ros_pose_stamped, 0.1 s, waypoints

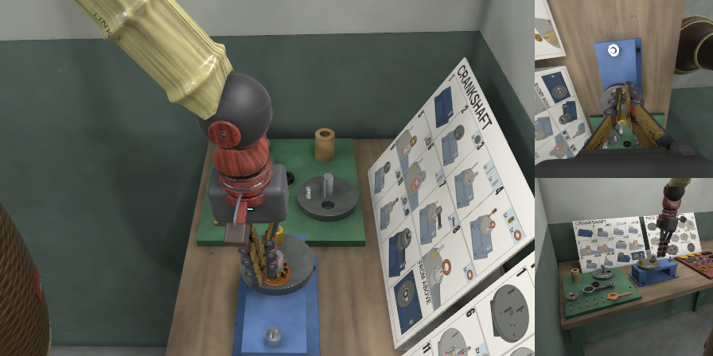R 548 -203 140, 9 5 -99, -92 39 -6, 5. Camera 418 -713 743, 21 74 -64, 95 -31 -4
pose: {position: {x: 0.5483, y: -0.2033, z: 0.1405}, orientation: {x: -0.551, y: 0.833, z: -0.003, w: 0.050}}
gripper: {position: 0.0054}

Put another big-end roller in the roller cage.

pose: {position: {x: 0.5528, y: -0.2005, z: 0.1369}, orientation: {x: -0.552, y: 0.832, z: -0.003, w: 0.049}}
gripper: {position: 0.0000}
